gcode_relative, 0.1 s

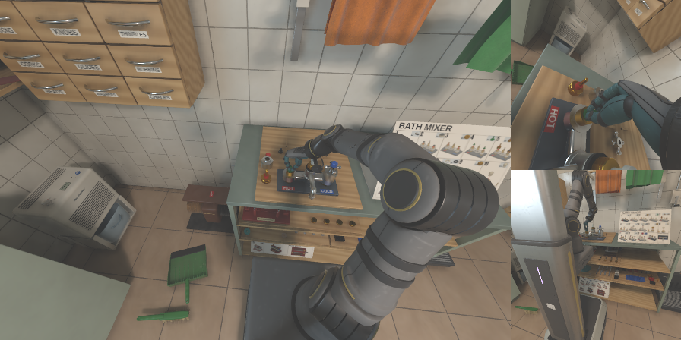R 481 72 864, 0 0 -100, 48 87 0, 0, tips 13 34 105, 18 44 104, 3 50 105. Base. Camera 16 166 1405, 63 6 -77, 9 -100 0

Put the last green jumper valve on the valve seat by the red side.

G91 G1 X0.0 Y0.0 Z0.0 A0.0 B0.0 C0.0 S9.7
M100 (thumb) 0.0 -4.4 -0.1
M100 (index) 0.0 4.8 0.4
M100 (middle) 0.0 4.3 0.0
